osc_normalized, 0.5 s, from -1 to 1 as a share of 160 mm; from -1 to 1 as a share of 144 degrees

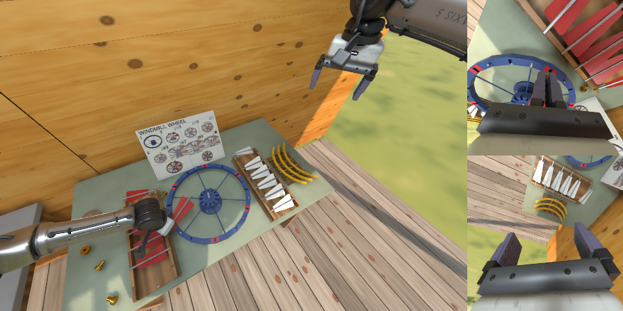R 616 -287 606, 0 -1 -100, 55 83 -1, 94. L 420 245 151, 1 -1 -100, 50 87 0, 6. Base. Head -3 52. Camera 235 -4 821, 62 -4 -78, -6 -100 0

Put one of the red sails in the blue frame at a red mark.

[0.000, 0.000, 0.000, 0.000, 0.000, 0.000, -1.00, 0.700, -0.512, 0.004, -0.002, -0.005, 0.157, 0.99, 0.000, 0.000, 0.000, 0.000, 0.000]
